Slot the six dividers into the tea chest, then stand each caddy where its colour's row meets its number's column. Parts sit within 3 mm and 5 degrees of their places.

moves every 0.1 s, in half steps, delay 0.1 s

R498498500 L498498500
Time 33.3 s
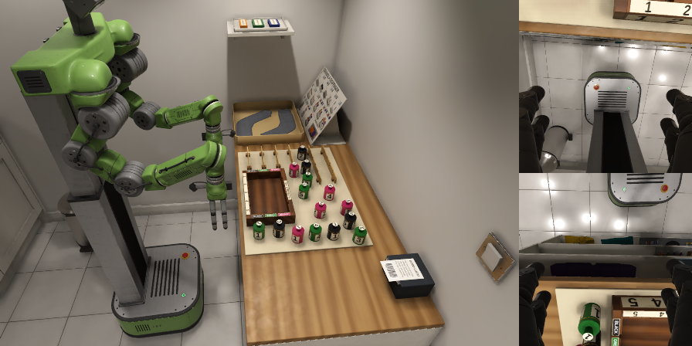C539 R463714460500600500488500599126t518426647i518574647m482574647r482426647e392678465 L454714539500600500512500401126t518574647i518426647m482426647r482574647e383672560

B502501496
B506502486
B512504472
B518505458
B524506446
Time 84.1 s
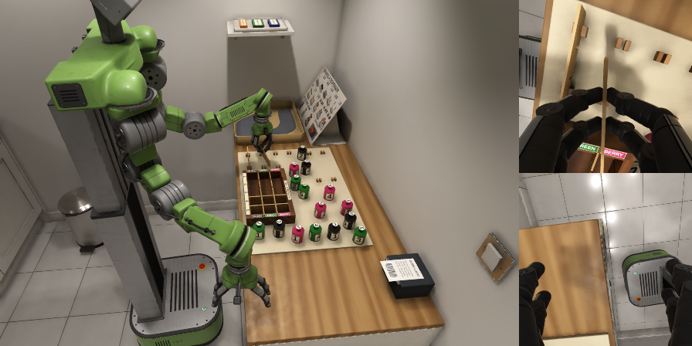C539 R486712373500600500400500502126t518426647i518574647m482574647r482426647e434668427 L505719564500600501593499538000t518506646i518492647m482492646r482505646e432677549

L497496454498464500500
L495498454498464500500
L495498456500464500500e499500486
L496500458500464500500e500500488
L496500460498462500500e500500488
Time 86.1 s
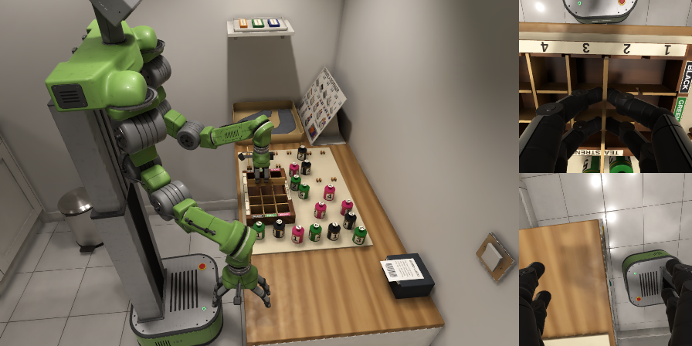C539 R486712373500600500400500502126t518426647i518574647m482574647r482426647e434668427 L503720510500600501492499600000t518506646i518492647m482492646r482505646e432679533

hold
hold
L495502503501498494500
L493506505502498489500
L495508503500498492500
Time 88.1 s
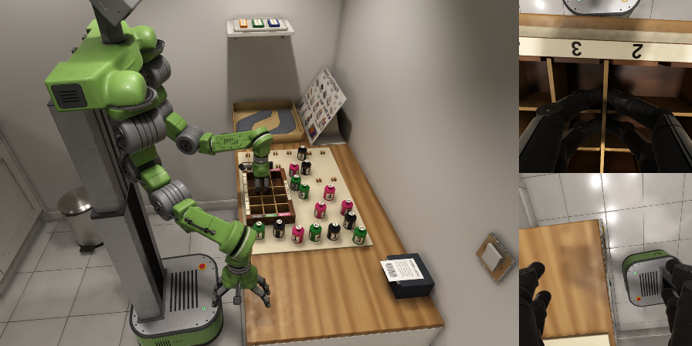C539 R486712373500600500400500502126t518426647i518574647m482574647r482426647e434668427 L503732511500600500491500600000t518506646i518492647m482492645r482505646e431685534

Lt500494498i500509497m500508497r500492497
L498500502t500501500i500499500m500499500r500501500
Lt500501500i500499500m500499500r500501500
Lt500502500i500498500m500499500r500501500
L496498501i500498500m500498500r500502500
L496494501t500506500i500495500m500495500r500506500
L498488502500502500500t500511500i500490499m500488500r500512500
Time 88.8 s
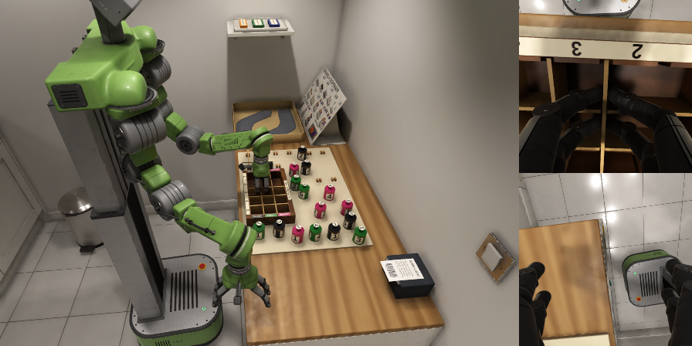C539 R486712373500600500400500502126t518426647i518574647m482574647r482426647e434668427 L503732511500600500491500600004t518509647i518489647m482488646r482508646e431685534

L497474505500504500500m500491500
L496462511500508500500i500494500m500495501
L492460532500518500500
L486464554500528500500
L484472562500534500500
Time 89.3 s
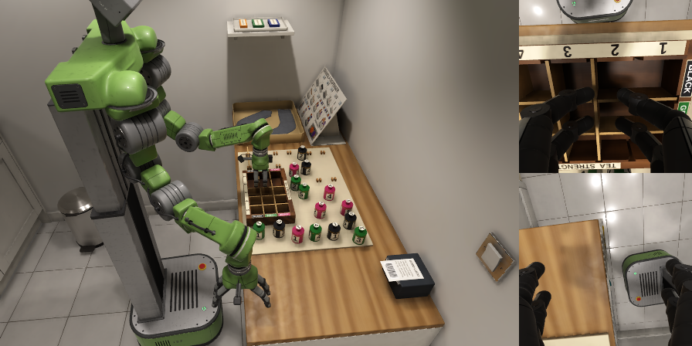C539 R486712373500600500400500502126t518426647i518574647m482574647r482426647e434668427 L502724516500600500501500600024t518520647i518480647m482480647r482520646e430682535

L484482564500536500500
L485490558500536500500
L488492551500536500500
L489494547502536500500
L489496545502536502500
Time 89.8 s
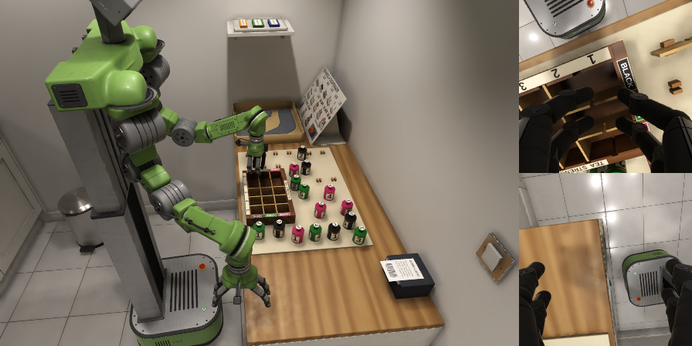C539 R486712373500600500400500502126t518426647i518574647m482574647r482426647e434668427 L499721530500600499530501595024t518520647i518480647m482480647r482520646e425679540

L488496543500536502500
L490496541500536500500
L488498541500536500500
L490498541502536500500
L490498541502536500500
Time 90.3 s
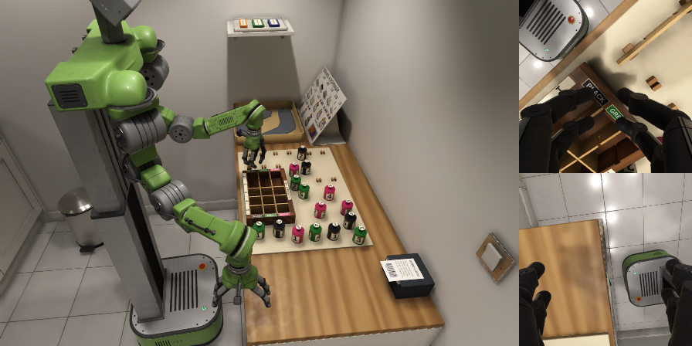C539 R486712373500600500400500502126t518426647i518574647m482574647r482426647e434668427 L496720541500600500560501580024t518520647i518480647m482480647r482520646e422677543

L490498541500536500500
L488500541500536500500
L488500543500536500500
L489500545500536500500
L489498547500536500500
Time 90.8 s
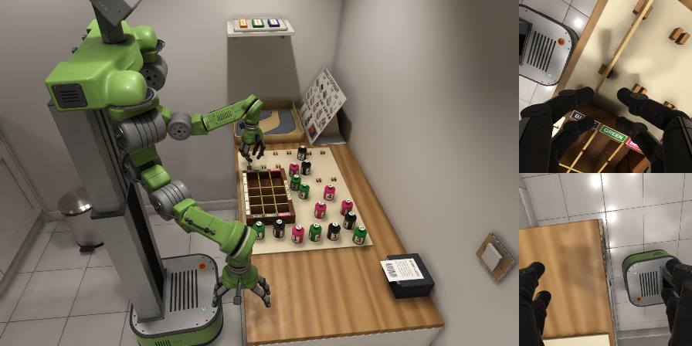C539 R486712373500600500400500502126t518426647i518574647m482574647r482426647e434668427 L494720553500600500585500552024t518520647i518480647m482480647r482520646e419675545

L486498552502536500500
L485500556502536498500
L484502562500536500500
L483504569500534500500
L486508562500528500500
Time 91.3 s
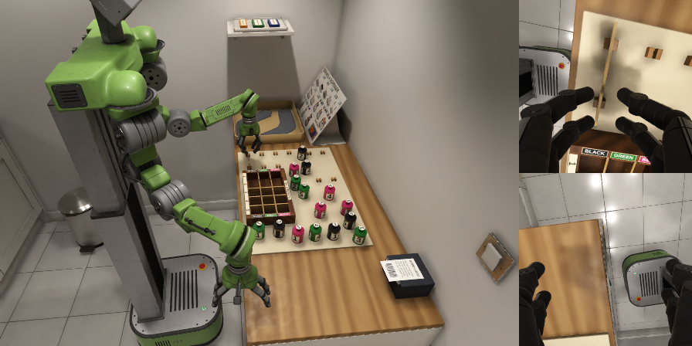C539 R486712373500600500400500502126t518426647i518574647m482574647r482426647e434668427 L490720568500600500598500521024t518520647i518480647m482480647r482520646e418672547

L489520545502522500500
L492530524502512500500
L496534509
L498524502
hold
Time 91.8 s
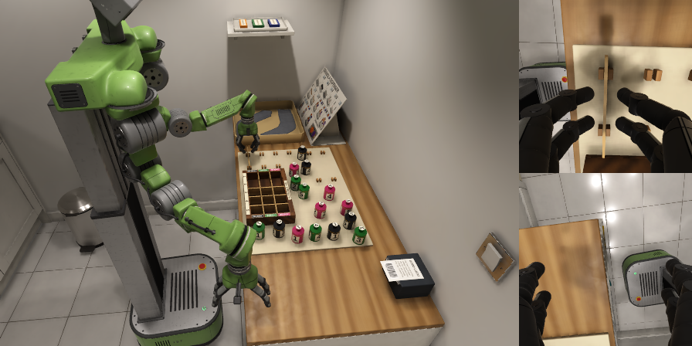C539 R486712374500600500400500502126t518426647i518574647m482574647r482426647e434668427 L489727576500600500600500508024t518520647i518480647m482480647r482520646e417674549

hold
hold
L496512499t500497500i500503500m500504500r500498501
L496526499t500495500i500506500m500506500r500496501
L498530500t500495500r500495500
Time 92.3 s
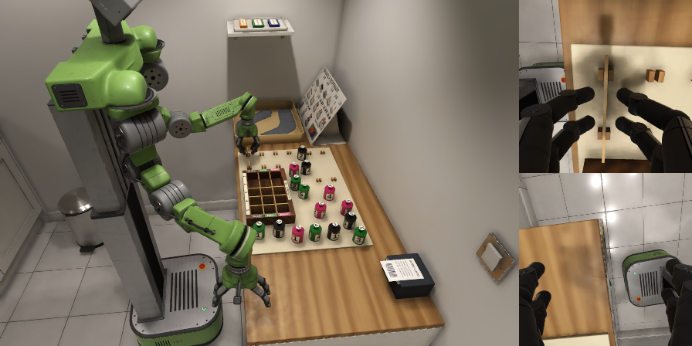C539 R486712374500600500400500502126t518426647i518574647m482574647r482426647e434668427 L489729576500600500600500508021t518518647i518481647m482481647r482519647e417675549

L498524500t500495500i500506500m500506500r500494500
L498514500t500495500i500506500m500506500r500494500
L498504500t500495500i500506500m500506500r500494500
Lt500495500i500506500m500506500r500494500
Lt500495500i500506500m500506500r500494500
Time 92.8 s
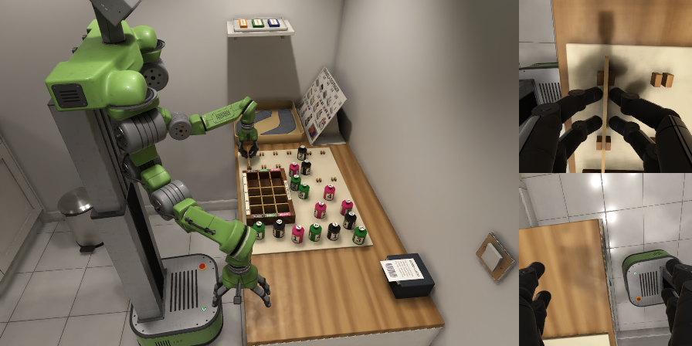C539 R486712374500600500400500502126t518426647i518574647m482574647r482426647e434668427 L489734576500600500600500508006t518511647i518489647m482489647r482512647e417677549

Lt500495500i500506500m500505500r500494500
L498496500t500495497i500508496m500509496r500492496
L498482500t500487492i500520488m500521488r500481489
L498464498500496500500t500480487i500530480m500531480r500471481
L500452488500484500500t500478487i500530480m500531479r500469480
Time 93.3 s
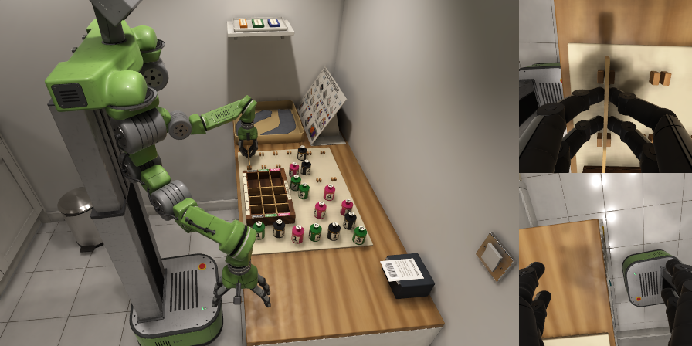C539 R486712374500600500400500502126t518426647i518574647m482574647r482426647e434668427 L489731576500600500600500508000t518508646i518493646m482493647r482508647e417676549

L505448475500474500500t500479488i500529481m500530480r500470481
L509456462500466500500i500529482e505482495
L510468455498464500500m500530481
L510480455498464500500
L510486457500464500500
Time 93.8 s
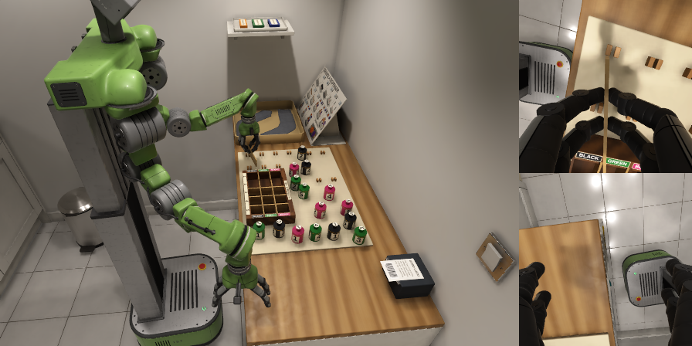C539 R486712373500600500400500502126t518426647i518574647m482574647r482426647e434668427 L491720567500600500594500535000t518507646i518494646m482494646r482507646e417672548

L509490462500462500500
L509492464498462500500
L508494466498464500500
L508496466500464500500
L506496466500464500500
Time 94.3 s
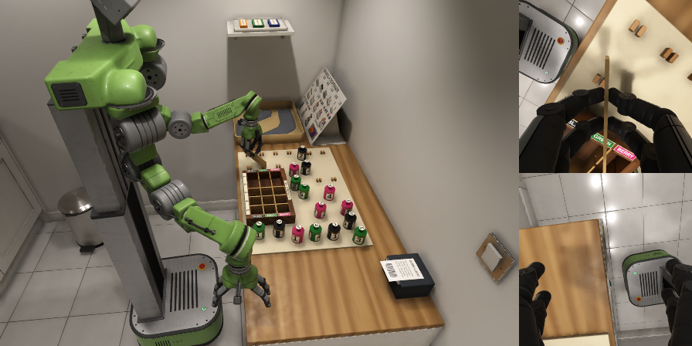C539 R486712373500600500400500502126t518426647i518574647m482574647r482426647e434668427 L494718556500600500576500565000t518507646i518494646m482494646r482507646e419674546

L506496466498464498500
L506498468498464498500
L506500468500464500500
L508498468500462500500
L507498464498462500500
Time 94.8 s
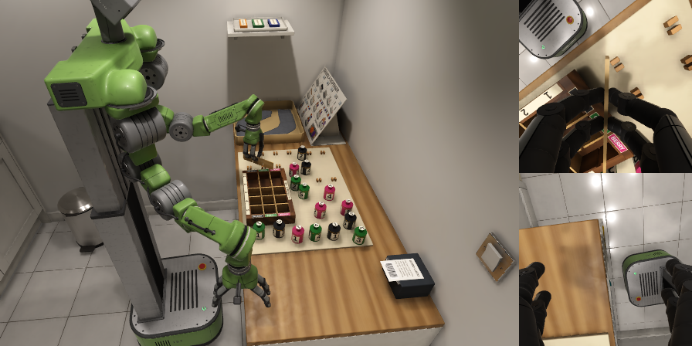C539 R486712373500600500400500502126t518426647i518574647m482574647r482426647e434668427 L496718547500600500550500586000t518507646i518494646m482494646r482507646e421676544

L509498464498464500500
L509500462500464500500
L510500457500464500500
L509502453500464500500
L512502447500464500500
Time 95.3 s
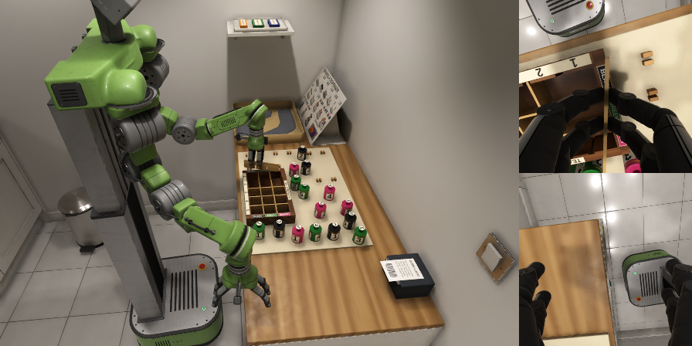C539 R486712373500600500400500502126t518426647i518574647m482574647r482426647e434668427 L498718538500600500521500598000t518507646i518494646m482494646r482507646e425678542

L513502444500466498500e519504484
L511506451498472498500e515498485
L506508466498480498500e512500489
L501504484498490500500e507502495
L499500496e505502497
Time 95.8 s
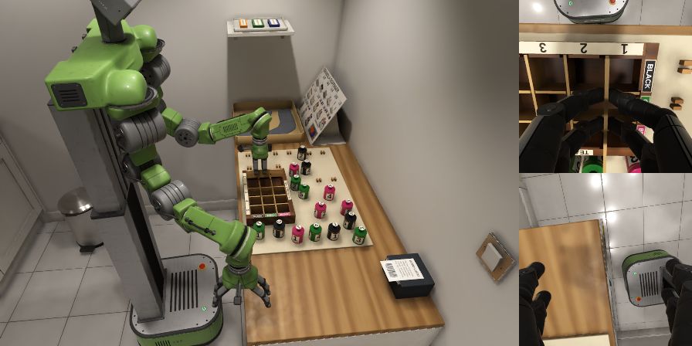C539 R486712373500600500400500502126t518426647i518574647m482574647r482426647e434668427 L502720524500600500493500600000t518507646i518494646m482494646r482507646e429679538

Le502500500
L496500503500500498500
hold
hold
L498500500501500494500
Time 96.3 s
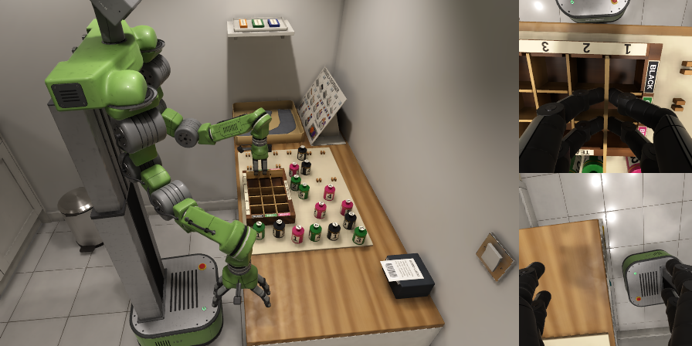C539 R486712373500600500400500502126t518426647i518574647m482574647r482426647e434668427 L502720524500600500492500600000t518507646i518494646m482494646r482507646e429679538

L498502500502502489500
L496506501500502492500
L496510503
L496510503
L496510503
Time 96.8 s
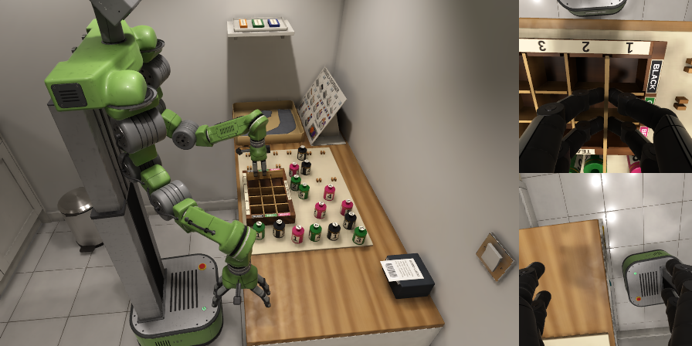C539 R486712373500600500400500502126t518426647i518574647m482574647r482426647e434668427 L502721523505600500493500600000t518507646i518494646m482494646r482507646e426682538

L496512503500500502500
L498514500501500504500
L500518502499500506500
L502524502500500508500
L500530502
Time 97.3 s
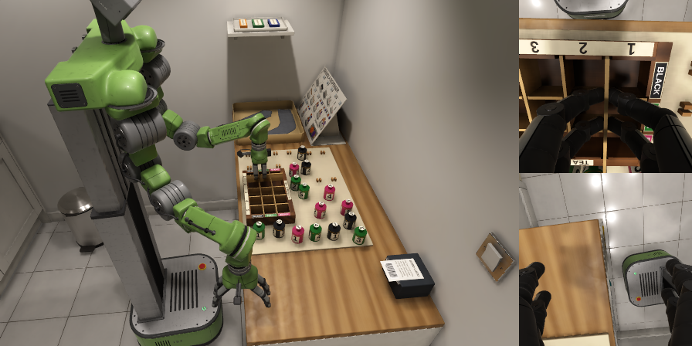C539 R486712373500600500400500502126t518426647i518574647m482574647r482426647e434668427 L502726524502600500493500600000t518507646i518494646m482494646r482507646e427683538

L500530502
L498526500
L498516502
L496508501
hold
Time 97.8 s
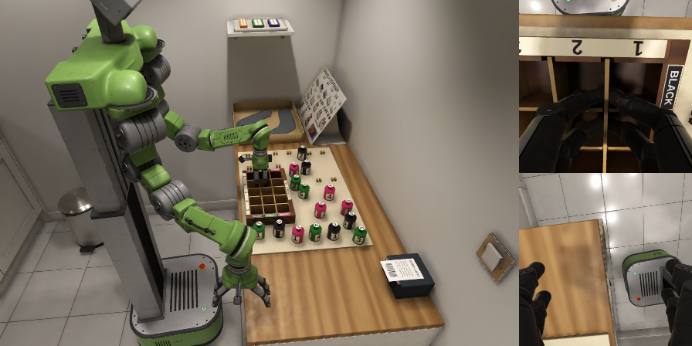C539 R486712373500600500400500502126t518426647i518574647m482574647r482426647e434668427 L502732524500600501493499600000t518507646i518494646m482494646r482507646e428685538

hold
L498500502
Lt500484492i500522487m500524486r500476487
Lt500495498i500508497m500509497r500491497
L498498502t500501500i500499500m500499500r500501500
Lt500501500i500499500m500499500r500501500
Lt500502499i500499499m500499499r500501499
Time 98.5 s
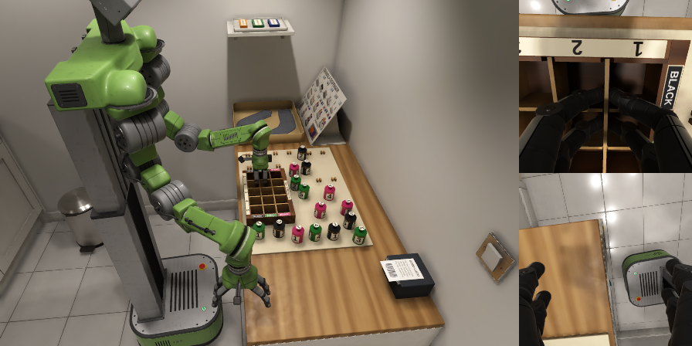C539 R486712373500600500400500502126t518426647i518574647m482574647r482426647e434668427 L502732524500600501493500600001t518509646i518492647m482492647r482509647e428685538

Lt500502499i500498499m500498499r500502499
L498498500t500506500i500494500m500493500r500506500
L496494501t500511501i500487500m500486500r500513500
L496488503t500516501i500483500m500483500r500516500
L501474504498502500500t500518500i500481500m500482500r500518500
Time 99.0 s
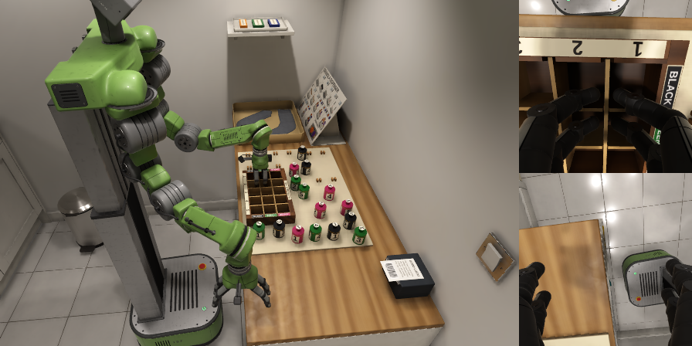C539 R486712373500600500400500502126t518426647i518574647m482574647r482426647e434668427 L502732524500600501493499600018t518518646i518484646m482483647r482517646e428685538

L505460507498508502500t500515500i500484500m500485500r500515500
L519458523499520504500
L532462537502530508500
L541472545502534510500t500501500
L542480547502536508500
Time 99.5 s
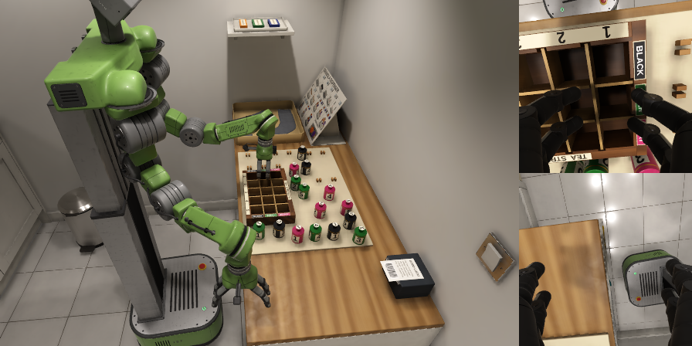C539 R486712373500600500400500502126t518426647i518574647m482574647r482426647e434668427 L507722529496600501510500600053t518535646i518465646m482466647r482534646e434679539

L537486544502536508500
L534488538502536508500
L529492535504536507500
L527494533504536507500
L527494531505536507500
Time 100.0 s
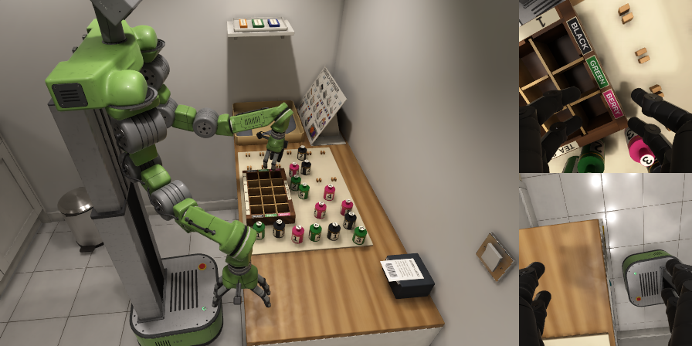C539 R486712373500600500400500502126t518426647i518574647m482574647r482426647e434668427 L516720539489599504539500592054t518535646i518465646m482466646r482535646e447669540

L526494529505536507500
L526496529505536505500
L524496528505536505500
L522496526507536505500
L522496526507536505500
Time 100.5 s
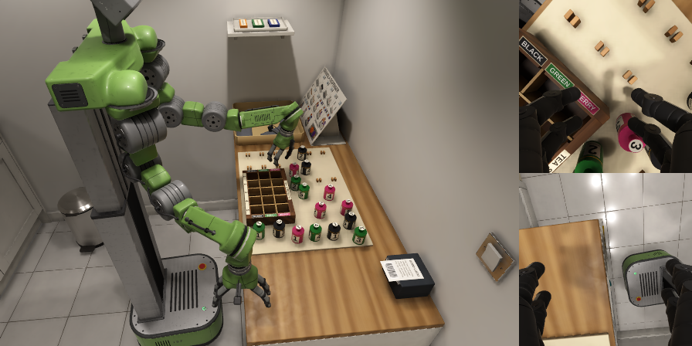C539 R486712373500600500400500502126t518426647i518574647m482574647r482426647e434668427 L525719547484598514570501572054t518535646i518465646m482466646r482535646e456662541

L522496526507536505500
L522496526507536505500
L521498524507536503500
L521498524509536502500
L522498526509536502500
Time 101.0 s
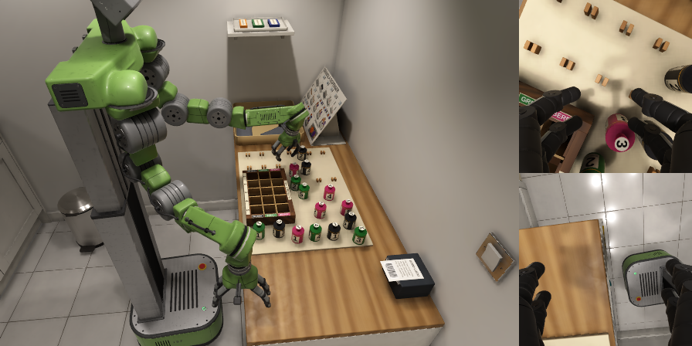C539 R486712373500600500400500502126t518426647i518574647m482574647r482426647e434668427 L531719554487596526590501544054t518535646i518465646m482466646r482535646e462658541

L522498526509536502500e510488500
L522496528508534500500
L522498528508536500500
L522500530510536500500
L527498533510536500500
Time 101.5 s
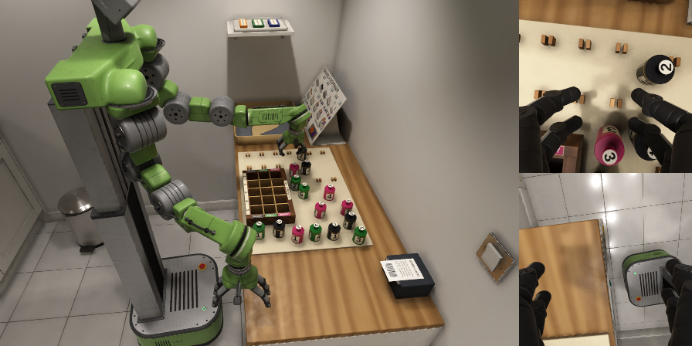C539 R486712373500600500400500502126t518426647i518574647m482574647r482426647e434668427 L538718561495593536599501512054t518535646i518465646m482466646r482535646e464656541

L529496535510536498500
L530498537508536498500
L532500540508536498500
L535498544509536496500
L538500550509536496500
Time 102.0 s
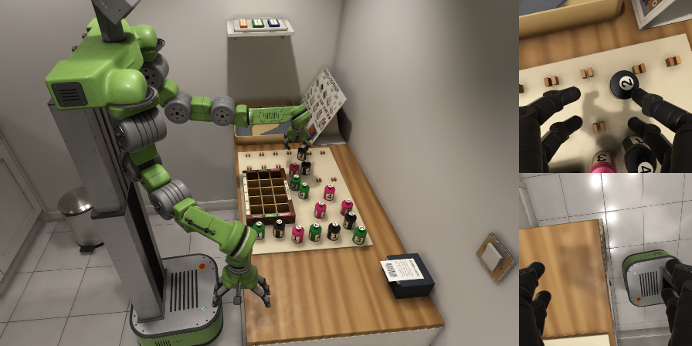C539 R486712373500600500400500502126t518426647i518574647m482574647r482426647e434668427 L548718571509590544598501479054t518535646i518465646m482466646r482535646e465657543

L540502549507532496500
L532502540505524497500
L520504527504516497500
L507504513502508498500
hold
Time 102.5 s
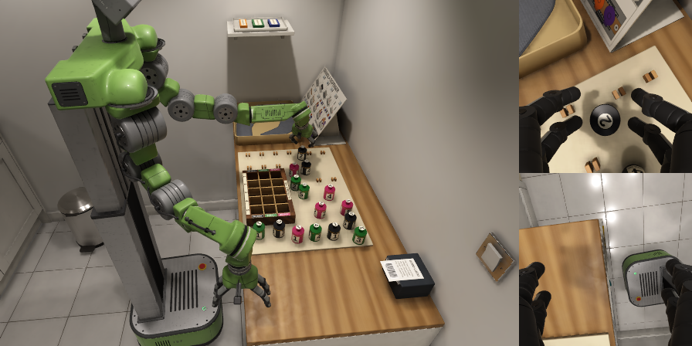C539 R486712374500600500400500502126t518426647i518574647m482574647r482426647e434668427 L557719581520587545591501458054t518535646i518465646m482466646r482535646e467657547

hold
L498498500
hold
hold
L496512501t500497500i500502500m500503500r500498500
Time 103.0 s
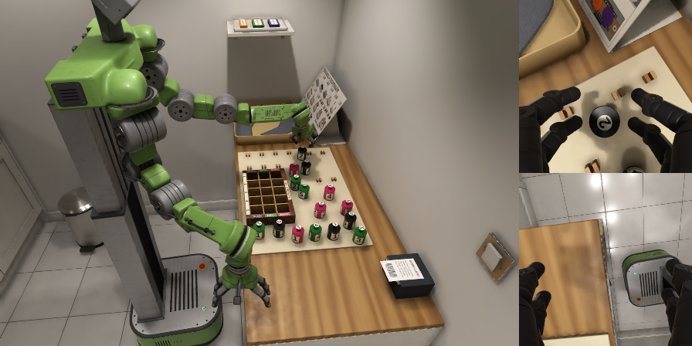C539 R486712373500600500400500502126t518426647i518574647m482574647r482426647e434668427 L557719581521587545590500457054t518535646i518465646m482466646r482535646e467657548

L496524499t500492500i500508500m500508500r500492500
L496522499t500488500i500511500m500512500r500488500
L498514500t500488500i500511500m500512500r500488500
Lt500488500i500511500m500512500r500488500
Lt500493500i500511500m500510500r500489500
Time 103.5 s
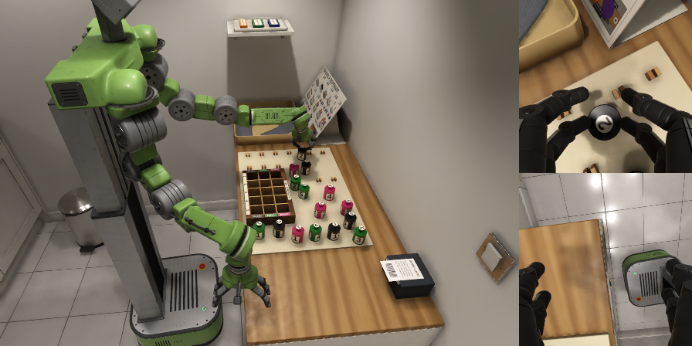C539 R486712373500600500400500502126t518426647i518574647m482574647r482426647e434668427 L557724581521587545590500457031t518522647i518476646m482477647r482523646e467658548

Lt500495500i500506500m500505500r500496500
Lt500496500i500504500m500505500r500496500
Lt500499500m500503499r500498499
Lt500496498i500506498m500508497r500492497
Lt500496498i500506498m500508497r500491497
L496494501t500495498i500507498m500509497r500490497
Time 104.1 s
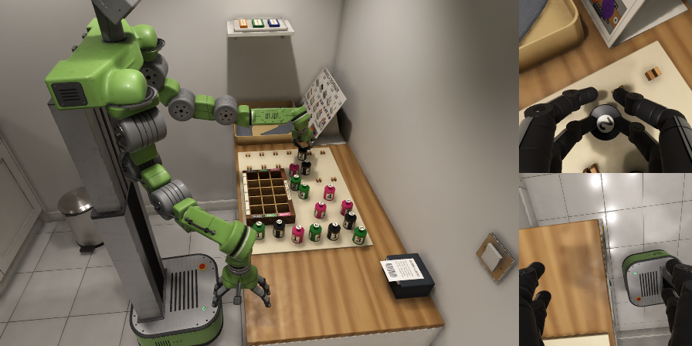C539 R486712373500600500400500502126t518426647i518574647m482574647r482426647e434668427 L557724581521587545590500457015t518515647i518484646m482484647r482517647e467659548

L493476497m500509497
L486456489500502498500
L465448468
L442452446500502500500
L430462432500504502500
